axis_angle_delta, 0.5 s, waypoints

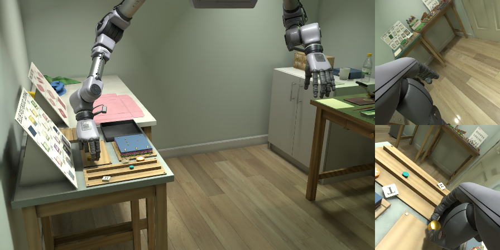R 233 -502 34, 1 1 -100, 95 31 1, 14, tips 15 32 124, 22 61 125, 5 60 125, -12 42 56, -28 40 51. L 217 314 266, 0 0 -100, -100 0 0, 96, tips 15 12 123, 26 -105 124, 5 -106 125, -16 -106 122, -40 -102 103. Base. Camera 1489 -252 595, -94 7 -33, 8 100 0

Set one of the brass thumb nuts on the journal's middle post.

right position: -1.5 4.2 1.9; rotation: -0.01 0.00 1.00 36.3; gripper: 0.0; thumb: 0.1 0.9 -0.2; index: 0.0 -0.5 -0.2; middle: 0.0 -0.5 -0.2; ring: 0.0 0.0 0.1; little: 0.0 0.0 0.1
left position: 0.0 0.0 0.0
base: 0.0 0.0 0.0
